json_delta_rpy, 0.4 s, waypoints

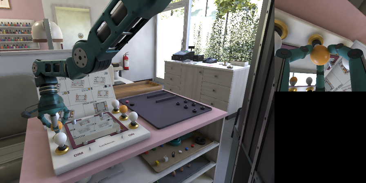R 586 -96 94, 19 -19 -96, 70 -66 27, 38, tips 0 -27 152, 23 13 152, -24 14 152. Base. Camera 64 347 427, 32 -90 -30, -95 -32 -2

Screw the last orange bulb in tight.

{"arm": {"position": {"x": -1.6, "y": -0.4, "z": -0.2}, "rotation": {"roll": 0.6, "pitch": 0.1, "yaw": -55.1}, "grip": 0.15, "thumb": {"thumb_x": 0.0, "thumb_y": 11.8, "thumb_z": -4.3}, "index": {"index_x": -14.9, "index_y": -8.3, "index_z": -6.5}, "middle": {"middle_x": 18.1, "middle_y": -8.1, "middle_z": -8.0}}, "base": {"forward": -0.3, "left": 0.0, "turn_left": 0.0}}
